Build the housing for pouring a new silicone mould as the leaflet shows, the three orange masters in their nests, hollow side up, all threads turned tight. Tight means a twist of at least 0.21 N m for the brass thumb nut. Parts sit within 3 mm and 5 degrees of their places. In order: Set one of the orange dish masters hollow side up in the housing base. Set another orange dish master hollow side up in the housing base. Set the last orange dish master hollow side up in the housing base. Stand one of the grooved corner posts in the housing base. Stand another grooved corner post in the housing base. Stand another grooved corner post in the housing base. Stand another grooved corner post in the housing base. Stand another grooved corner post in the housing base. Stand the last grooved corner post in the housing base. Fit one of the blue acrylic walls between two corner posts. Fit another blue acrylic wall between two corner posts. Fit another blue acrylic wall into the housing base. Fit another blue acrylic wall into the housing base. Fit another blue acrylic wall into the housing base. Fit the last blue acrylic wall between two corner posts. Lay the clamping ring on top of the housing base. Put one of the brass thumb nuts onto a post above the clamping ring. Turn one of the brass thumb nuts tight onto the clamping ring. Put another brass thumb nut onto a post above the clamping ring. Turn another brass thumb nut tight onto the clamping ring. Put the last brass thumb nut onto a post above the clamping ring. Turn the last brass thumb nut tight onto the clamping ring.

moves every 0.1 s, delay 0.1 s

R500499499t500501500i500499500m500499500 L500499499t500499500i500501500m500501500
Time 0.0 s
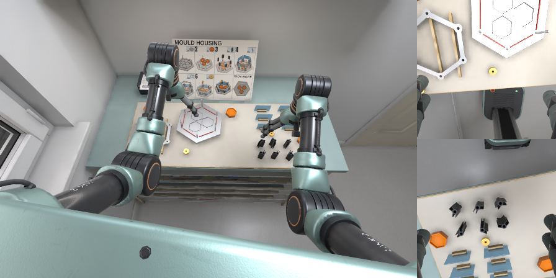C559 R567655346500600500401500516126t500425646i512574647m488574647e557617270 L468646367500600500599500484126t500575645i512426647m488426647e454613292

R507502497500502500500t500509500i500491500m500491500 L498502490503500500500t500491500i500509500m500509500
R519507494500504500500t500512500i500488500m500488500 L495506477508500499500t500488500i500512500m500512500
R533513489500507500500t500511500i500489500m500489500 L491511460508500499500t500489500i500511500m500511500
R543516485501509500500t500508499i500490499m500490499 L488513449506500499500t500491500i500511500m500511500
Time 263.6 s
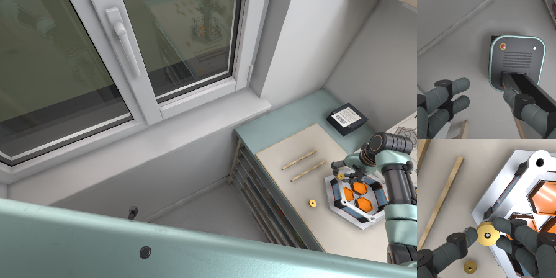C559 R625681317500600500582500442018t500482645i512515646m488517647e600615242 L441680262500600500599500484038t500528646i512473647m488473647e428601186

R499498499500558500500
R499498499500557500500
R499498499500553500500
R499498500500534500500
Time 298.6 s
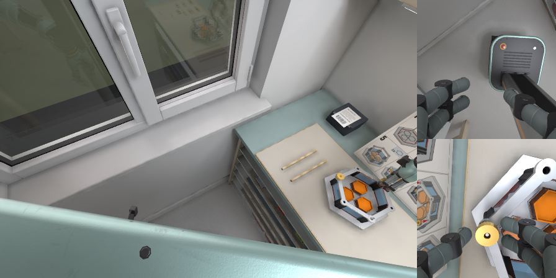C559 R666681311500600500421500439030t500476646i512523646m488523647e613598256 L441680262500600500599500484038t500528646i512473647m488473647e428601186

R499498499500505500500t500505500i500496500m500495500
R499498499500511500500t500501500i500496500m500495500
R499498499500517500500i500496500m500495500
R499499499500527500500i500496501m500499500
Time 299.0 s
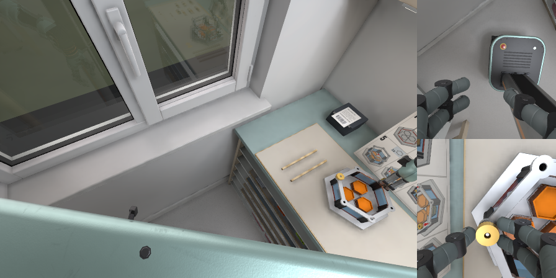C559 R666681311500600500414500449022t500479646i512518646m488519647e613598257 L441680262500600500599500484038t500528646i512473647m488473647e428601186

R499499499500537500500i500496500
R499499499500546500500i500496500m500500499
R500499499500553499500i500498500
R500498499500557499500t500505498i500497499m500495498
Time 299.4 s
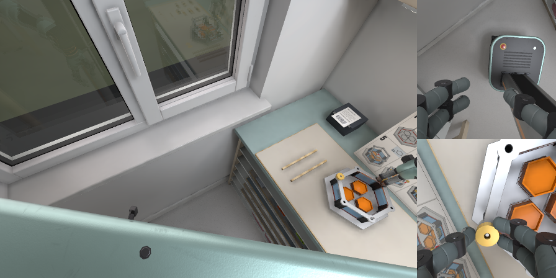C559 R666681311500600499400500504021t500479646i512515647m488519647e614598257 L441680262500600500599500484038t500528646i512473647m488473647e428601186

R499498500501557499500t500509497i500495498m500491498
R499499500501556500500t500512496i500492497m500489497
R500498500501557500500m500489497
R501498500500557499500
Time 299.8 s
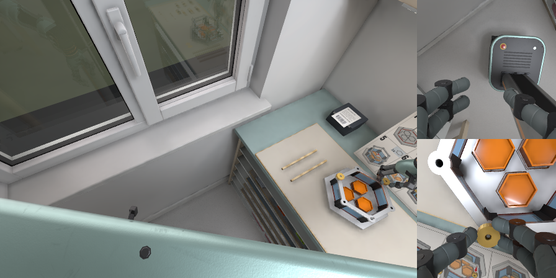C559 R666681311500600500435500576018t500482645i512514646m488519647e614599256 L441680262500600500599500484038t500528646i512473647m488473647e428601186

R501498500500558499500
R501498500500558499500
R501498499500557499500
R501498499500557499500
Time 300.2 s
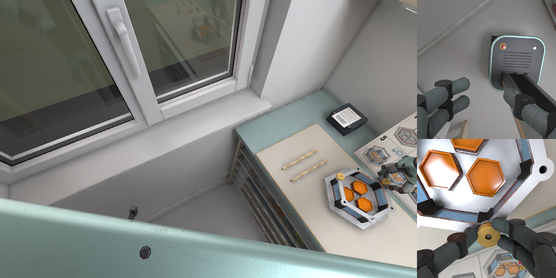C559 R666681311500600499513501599017t500482645i512514646m488519647e614599256 L441680262500600500599500484038t500528646i512473647m488473647e428601186

R502498498501558499500
R502498498501558500500
R501498497500557500500
R501498497499557500500
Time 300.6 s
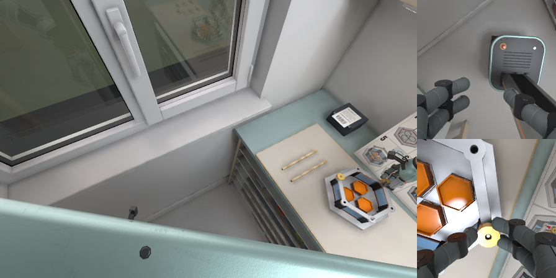C559 R666681311500600500582500557017t500482645i512514646m488519647e613599256 L441680262500600500599500484038t500528646i512473647m488473647e428601186

R501499497499557499500
R500498496500557499500
R500498496500557499500
R500499496500557500500
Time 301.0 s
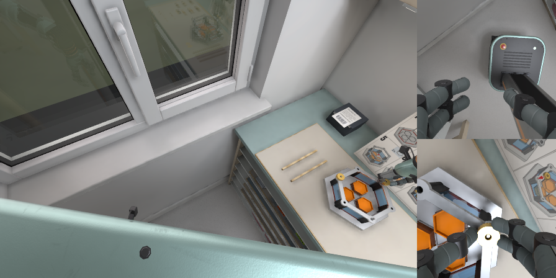C559 R666681311500600500597500478017t500482645i512514646m488519647e613599255 L441680261500600500599500484038t500528646i512473647m488473647e428601185

R499498496500558500500
R499498496500558500500
R498499496500557500500
R498498496499558500500
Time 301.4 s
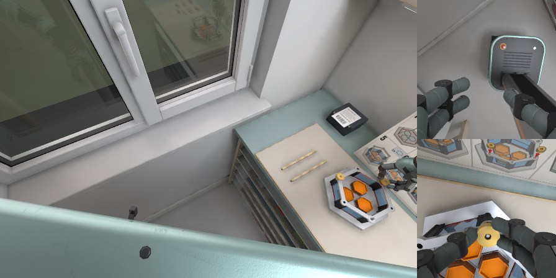C559 R666681312500600500558500418017t500481645i512514646m488518647e613598256 L441680261500600500599500484038t500528646i512473647m488473647e427601185

R498498497499557500500
R497499497500558500500
R497499498500554500500
R497498498500534500500
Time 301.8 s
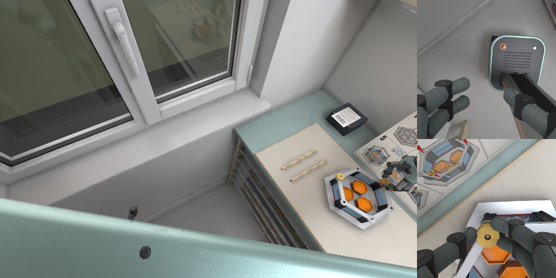C559 R666681311501600500468500405017t500481645i512513646m488518647e613598257 L441680262500600500599500484038t500528646i512473647m488473647e427601186

hold
hold
hold
Rt500505498i500497499m500495498
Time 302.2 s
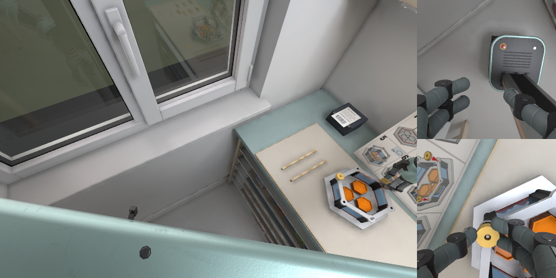C559 R667681311501600499450500414017t500481645i512513646m488518647e613598257 L441680262500600500599500484038t500528646i512473647m488473647e427601186

R497496500500497501500t500499500i500499500m500499500
R497495500500492501500t500498500i500502500m500502500
R497495500500485500500t500498500i500503500m500503500
R497495500500468500500t500497500i500504500m500504500
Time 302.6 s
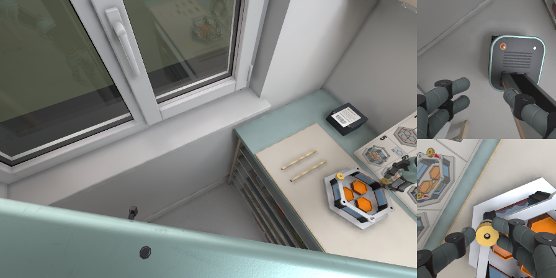C559 R666680311500600499459500409022t500478646i512515647m488520647e613598257 L441680262500600500599500484038t500528646i512473647m488473647e427601186

R497496499500453500500t500495500i500509500m500506500
R498497499500446500500t500496500i500509500m500504500
R499499499500443500500t500498500i500507500
R499499499500442500500i500503500
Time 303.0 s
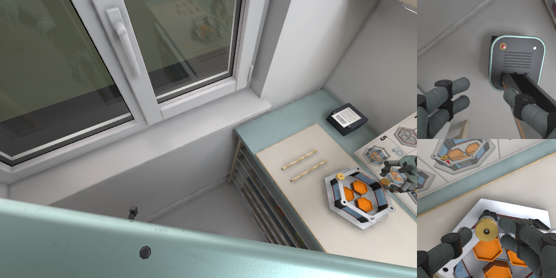C559 R666679311501600500532499405033t500474646i512524647m488524647e614599256 L441680262500600500599500484038t500528646i512473647m488473647e428601186

R498499499500444500500
R498499498500443500500
R499498498500444500500
R499498498500444500500
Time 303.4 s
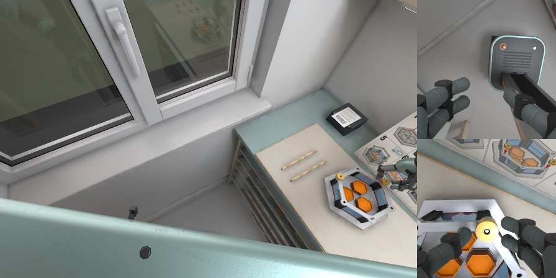C559 R666679311501600500592500460033t500474646i512525647m488524647e614599255 L441680262500600500599500484038t500528646i512473647m488473647e428601186

R499498499500444500500
R499499499499443500500
R499499499499444500500
R498499499500444500500
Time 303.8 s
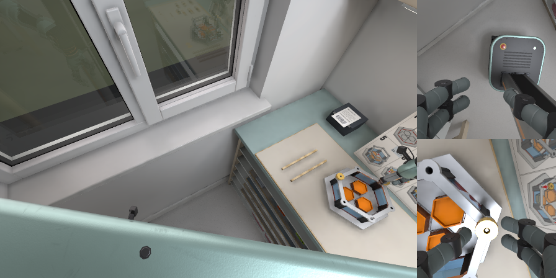C559 R666680311500600499592500539033t500474646i512525647m488525647e614599255 L441680262500600500599500484038t500528646i512473647m488473647e428601186

R499498498500443500500
R500498498500442500500
R500498499500443500500
R499498500500444500500
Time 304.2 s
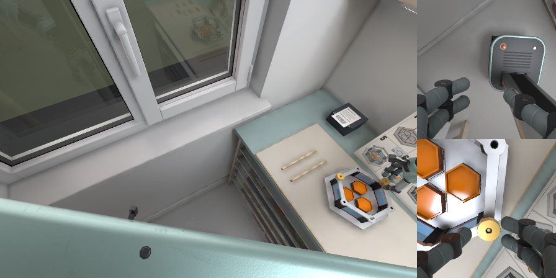C559 R666679311501600500534500594033t500474646i512525647m488525647e614599254 L441680262500600500599500484038t500528646i512473647m488473647e428601186

R499499500500443500500
R499499499499444500500
R499499499499444500500
R500498500500444500500
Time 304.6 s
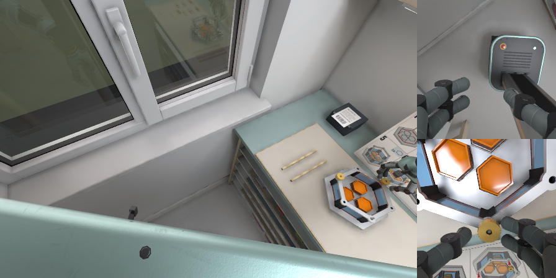C559 R666679311500600500463501593033t500474646i512525647m488525647e614599255 L441680262500600500599500484038t500528646i512473647m488473647e428601186

R500498500500443500500
R500498500500443500500
R499499500500444500500
R499500500500443500500
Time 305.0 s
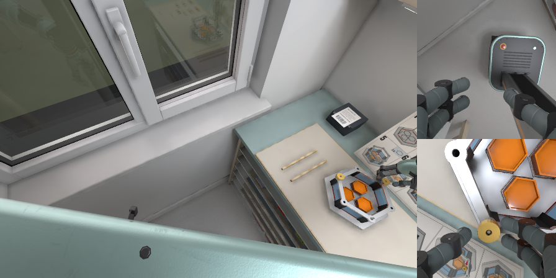C559 R667679311500600500403500525033t500474646i512525647m488525647e614598256 L441680262500600500599500484038t500528646i512473647m488473647e428601186

R499501500500444500500
R499501500500443500500
R499501500500447500500
R498501500500467499500
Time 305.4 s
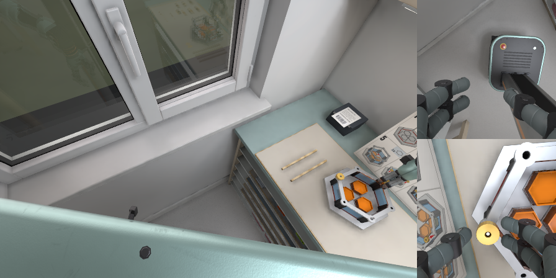C559 R667680311500600500415500448033t500474646i512525647m488525647e613598257 L441680262500600500599500484038t500528646i512473647m488473647e428601186

R498500499500487499500
hold
hold
R499498500500501500500t500505500i500495500m500495500
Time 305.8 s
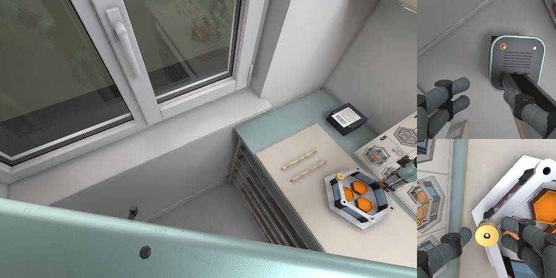C559 R666681311501600500421500438033t500474646i512525647m488525647e613598257 L441680262500600500599500484038t500528646i512473647m488473647e428601186

Rm500494500
R499498500500503500500t500506500i500495500m500494500
R499499499500505500500t500506500i500494500m500494500
R499499499500511500500t500506500i500495500m500497500
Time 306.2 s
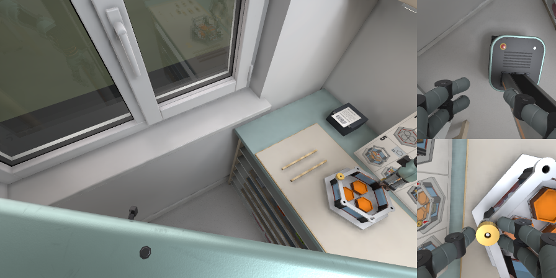C559 R666681311500600500419500441023t500480646i512520647m488520647e613598257 L441680262500600500599500484038t500528646i512473647m488473647e428601186

R499499499500517500500t500501500i500494500m500499499
R499499498500527500500i500497500
R499499498500537500500t500506498i500497499m500494498
R499498499501547500500t500511496i500496498m500491498
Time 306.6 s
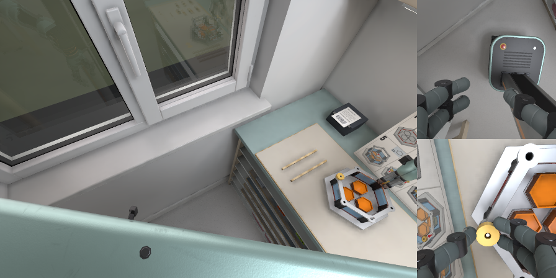C559 R667681311500600499405500469020t500480646i512516647m488519647e613598257 L441680262500600500599500484038t500528646i512473647m488473647e428601186

R499498499501553500500i500496498
R499498499500557500500i500495498
R499498499500558500500
R499498499500557499500i500494498m500491497
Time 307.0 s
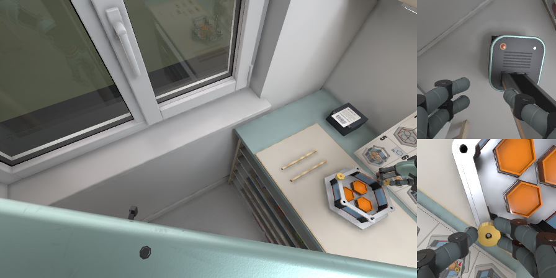C559 R666681311500600500415500552018t500482646i512516647m488518647e613598257 L441680262500600500599500484038t500528646i512473647m488473647e428601186

R499498499500558499500
R499498499500557500500t500510496i500493497m500490496
R500498499500557500500t500511495i500492497
R500498499500557499500m500489496
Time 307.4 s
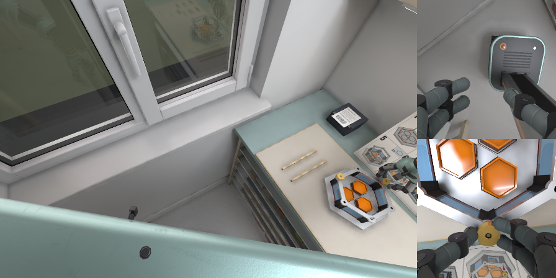C559 R666681311500600500482500598017t500482645i512516646m488518647e613599256 L441680262500600500599500484038t500528646i512473647m488473647e428601186

R500498499500558499500m500490497
R500498499500558499500
R500498499500557500500
R500498498500557500500
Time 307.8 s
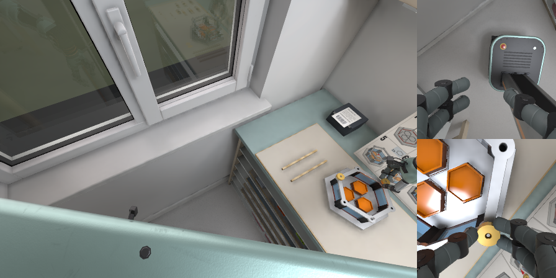C559 R666681311500600500561500580017t500482645i512516646m488518647e613599256 L441680262500600500599500484038t500528646i512473647m488473647e428601186

R500498498500558499500
R500498498500558499500
R500498498500557500500
R500498497500558500500
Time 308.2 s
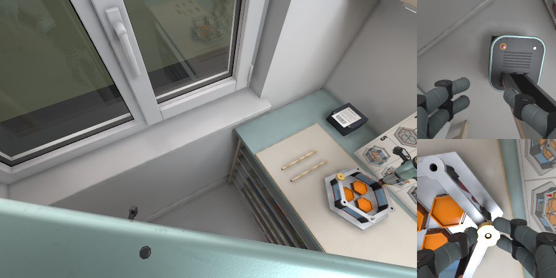C559 R666681311500600500600500509017t500482645i512515646m488518647e613599256 L441680262500600500599500484038t500528646i512473647m488473647e428601186

R500498497500558500500
R500498497500557500500
R499498497500558500500
R499498497500559500500
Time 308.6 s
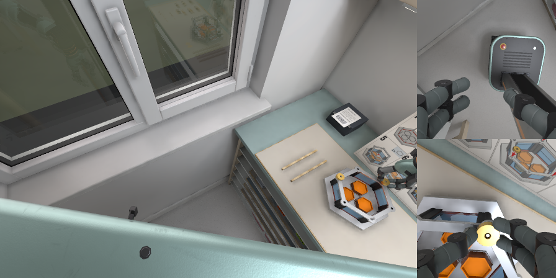C559 R666681311500600500574500433017t500482645i512515646m488517647e613599256 L441680261500600500599500484038t500528646i512473647m488473647e428601185

R499498497500559500500
R499498498499557500500
R499498498499558500500
R498498498500558500500
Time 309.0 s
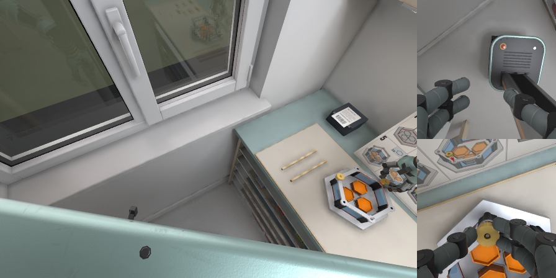C559 R666681311500600500498500400017t500481645i512515646m488517647e613598257 L441680262500600500599500484038t500528646i512473647m488473647e427601186

R499498498500553500500
R499498498500533500500
R498498499500514499500
hold
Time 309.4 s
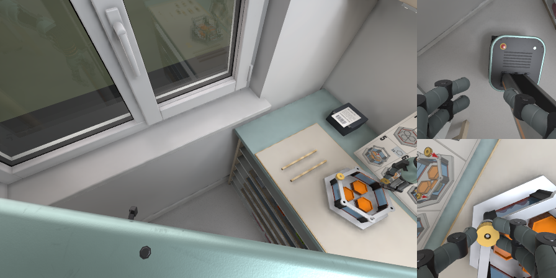C559 R666681311500600500450500414017t500482645i512515646m488517647e613598257 L441680262500600500599500484038t500528646i512473647m488473647e428601186

hold
R498497499500499500500t500509497i500495498m500493498
R498495499500497500500t500503499i500498499m500498499
R498495499500492500500t500499500i500501500m500501500
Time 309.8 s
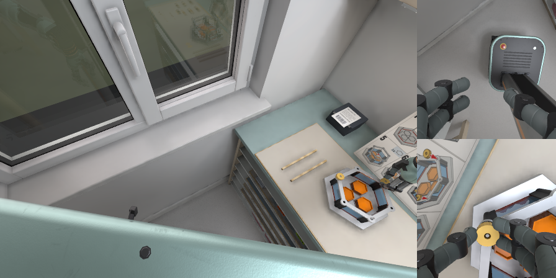C559 R666681311501600499451500413018t500481646i512515646m488517647e613598257 L441680262500600500599500484038t500528646i512473647m488473647e427601186

R498494499500485500500t500498500i500502500m500502500
R498494499500469500500t500497500i500503500m500504500
R498495499500453500500t500496500i500504500m500504500
R499498499500445500500t500495500i500507500m500506500
